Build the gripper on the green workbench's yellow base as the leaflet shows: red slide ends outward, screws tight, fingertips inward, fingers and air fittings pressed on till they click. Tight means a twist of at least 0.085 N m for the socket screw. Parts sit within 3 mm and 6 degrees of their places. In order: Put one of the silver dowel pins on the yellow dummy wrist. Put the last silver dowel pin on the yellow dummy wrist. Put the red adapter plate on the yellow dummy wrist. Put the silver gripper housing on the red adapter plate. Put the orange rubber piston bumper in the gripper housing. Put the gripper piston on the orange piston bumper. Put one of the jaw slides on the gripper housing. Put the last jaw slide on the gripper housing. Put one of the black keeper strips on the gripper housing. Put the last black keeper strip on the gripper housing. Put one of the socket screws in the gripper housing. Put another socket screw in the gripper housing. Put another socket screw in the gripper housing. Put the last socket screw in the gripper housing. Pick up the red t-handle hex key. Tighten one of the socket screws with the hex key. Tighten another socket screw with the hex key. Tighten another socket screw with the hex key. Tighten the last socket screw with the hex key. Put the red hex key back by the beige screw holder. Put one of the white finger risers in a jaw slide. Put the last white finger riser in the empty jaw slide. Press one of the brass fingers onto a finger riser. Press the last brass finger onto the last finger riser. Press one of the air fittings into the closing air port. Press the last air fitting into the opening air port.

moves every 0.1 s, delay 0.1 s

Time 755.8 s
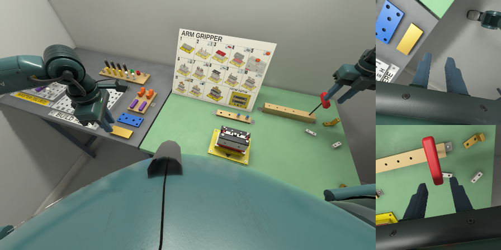C556 R637602349499600501595501469037e627538275 L438600314500600500513500401024e379536269 E494555

R505509514500501499500e492509516 Le500505500
R509520525
R506531521
R502533509
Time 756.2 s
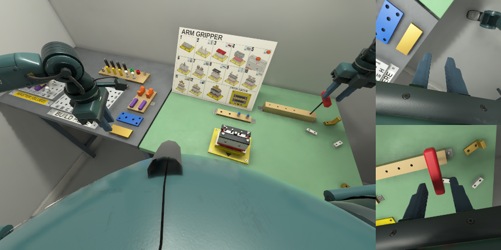C556 R639604354500600501595500468037e624539282 L438598314500600500513500401024e379536269 E494555

R501528501
R500519500
R500510500
hold
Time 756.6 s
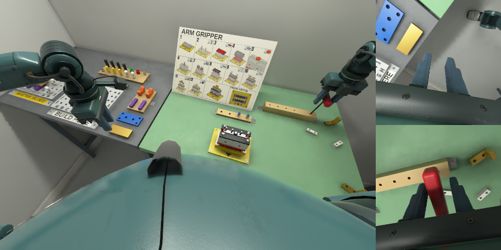C556 R640614356500600501595500468037e621543286 L438598314500600500513500401024e379536269 E494555

hold
R500499500500500500463
hold
hold
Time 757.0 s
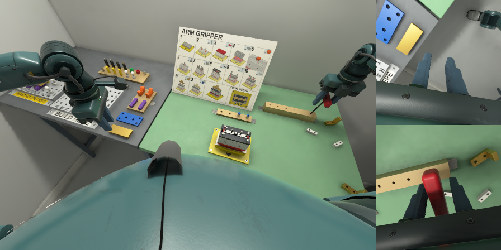C556 R640616356500600501595500468032e621543286 L438598314500600500513500401024e379536269 E494555

hold
hold
hold
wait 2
R500491500
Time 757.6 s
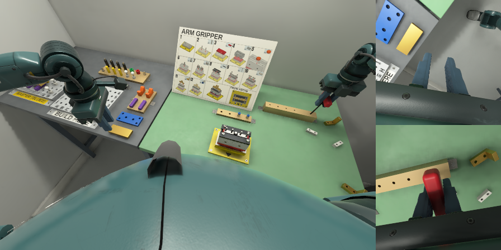C556 R640616356500600501595500468017e621543286 L438598314500600500513500401024e379536269 E494555

R500479500500498500500
R499463500500490500500
R498452499499479500500
R495447498499468500500
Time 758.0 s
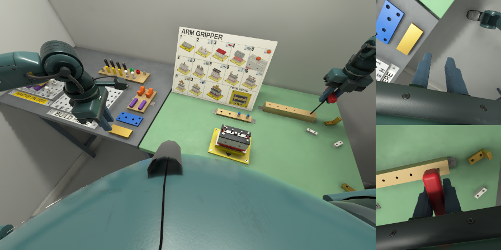C556 R640608356501600501597500474017e622540284 L438598314500600500513500401024e379536269 E494555

R490448496500462501500
R479457491500459501500
R467467486499458500500
R457480483499457500500
